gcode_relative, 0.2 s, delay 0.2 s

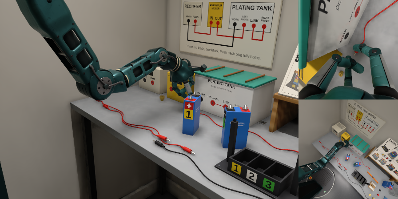R 671 -36 68, 45 -9 -89, -87 16 -46, 34, tips 0 29 107, 20 12 153, -20 12 152. Base. Camera -183 -644 437, 67 66 -35, 70 -71 0

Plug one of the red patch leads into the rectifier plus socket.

G91 G1 X-0.4 Y-0.4 Z-0.5 A-0.2 B-0.3 C0.0 S34.3
